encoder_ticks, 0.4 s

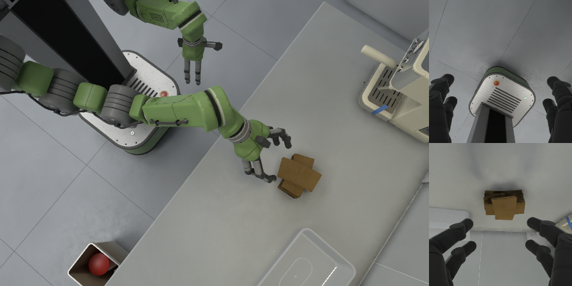R joints -22 43 38 53 137 111 63, 743 37 953, 67 13 -73, -19 98 0, 76, tips 19 -46 147, 18 46 147, -18 46 147, -18 -45 147. L joints 2 -61 93 86 105 165 -139, 339 207 729, 0 0 -100, 48 -88 0, 126, tips 18 74 147, 18 -74 147, -18 -74 147, -18 74 147. Torso joints 486. Camera 695 -131 1702, -13 14 -98, 80 60 -2
1796,2534,2475,2651,3602,3305,2760,76,19,-46,147,18,46,147,-18,46,147,-18,-45,147,2072,1349,3112,3029,3241,3926,471,126,18,74,147,18,-74,147,-18,-74,147,-18,74,147,486

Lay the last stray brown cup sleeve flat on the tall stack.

1792,2425,2583,2729,3532,3428,2685,75,19,-46,146,18,46,146,-18,45,147,-18,-45,147,2071,1351,3110,3028,3241,3925,472,126,18,74,147,18,-74,147,-18,-74,147,-18,74,147,486
